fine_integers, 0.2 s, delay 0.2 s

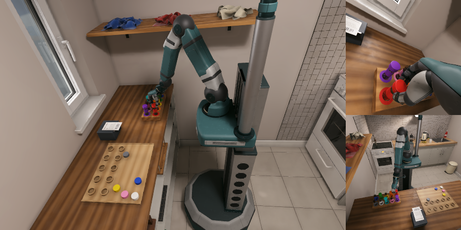R 458 -213 122, 6 5 -100, 81 -59 2, 29, tips 14 23 124, 21 67 125, 4 67 125. Base. Camera 118 817 870, 16 -76 -62, -99 -13 -10
45822,-21264,12151,-27831,-14229,-1177,2892,1414,2310,12437,2140,6738,12546,409,6665,12511,0,0,0

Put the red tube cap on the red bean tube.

45824,-21263,11643,-27827,-14238,-1170,1406,1581,3100,12252,2100,6093,12382,421,6455,12421,-1,-1,-5
